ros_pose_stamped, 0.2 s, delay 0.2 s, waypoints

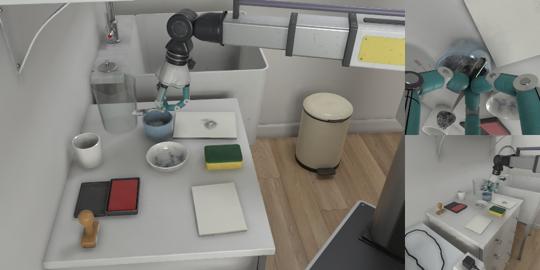R 411 -641 75, 19 -13 -97, 32 95 -7, 4, tips 0 -14 132, 5 4 132, -8 5 132. Camera 1058 67 699, -60 -53 -60, -66 75 -1
pose: {position: {x: 0.4108, y: -0.6412, z: 0.0753}, orientation: {x: 0.157, y: 0.981, z: -0.051, w: 0.107}}
gripper: {position: 0.0037}
thumb: {thumb_x: 0.0000, thumb_y: -0.0137, thumb_z: 0.1324}
index: {index_x: 0.0046, index_y: 0.0041, index_z: 0.1320}
middle: {middle_x: -0.0084, middle_y: 0.0048, middle_z: 0.1316}

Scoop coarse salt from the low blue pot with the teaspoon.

pose: {position: {x: 0.4546, y: -0.6297, z: 0.0749}, orientation: {x: 0.282, y: 0.953, z: -0.060, w: 0.099}}
gripper: {position: 0.0000}
thumb: {thumb_x: 0.0000, thumb_y: -0.0112, thumb_z: 0.1304}
index: {index_x: 0.0009, index_y: 0.0010, index_z: 0.1289}
middle: {middle_x: -0.0058, middle_y: 0.0041, middle_z: 0.1298}
